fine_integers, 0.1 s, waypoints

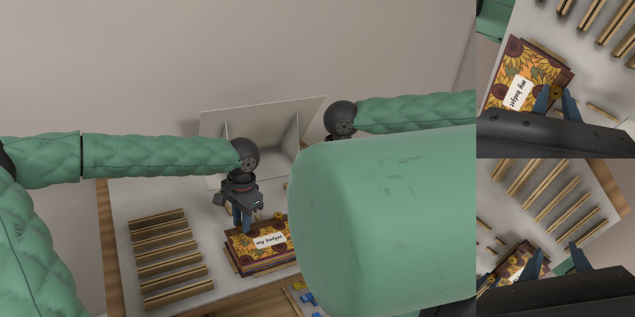R 588 -309 140, 0 0 -100, -49 -87 0, 50. L 622 -66 75, 0 0 -100, 95 31 0, 25. Base. Camera -32 198 702, 80 -31 -52, -37 -93 -1
58803,-30919,14032,30397,-7879,-28,5033,62199,-6600,7530,18389,25405,-19,2493,0,0,0

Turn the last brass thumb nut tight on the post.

58785,-30977,14028,30460,-7707,-72,5033,62133,-6565,7429,7449,30543,29,3293,-36,-46,2
